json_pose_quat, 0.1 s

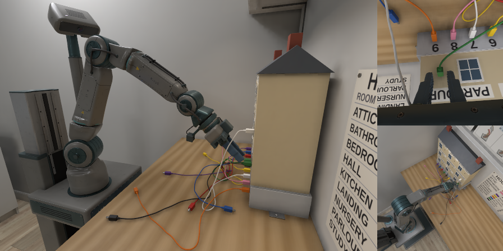R 654 34 1021, 70 1 -71, 0 100 1, 23. Base. Camera 680 -521 1268, -31 91 -26, 95 32 -2
{"arm": {"position": [0.654, 0.034, 1.021], "rotation": [0.379, -0.001, 0.925, 0.004], "gripper": 0.023}, "base": [0.000, 0.000, 0.000]}

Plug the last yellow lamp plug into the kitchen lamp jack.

{"arm": {"position": [0.603, 0.036, 1.028], "rotation": [0.377, -0.007, 0.926, 0.006]}}
